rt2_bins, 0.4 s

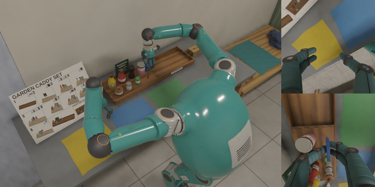R 501 -102 962, -5 0 -100, -99 14 5, 2, tips 0 -11 145, 12 9 146, -12 9 146. L 380 372 1003, 1 -1 -100, -72 -69 0, 60, tips 0 39 146, 12 -38 146, -12 -38 147. Base. Camera -344 790 2074, 48 -47 -74, -70 -71 0

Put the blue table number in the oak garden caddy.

0 128 128 128 128 128 128 244 128 113 134 128 139 132 128 139 132 131 109 125 128 128 115 129 128 128 128 128 128 128 128 128 128 128 128 128
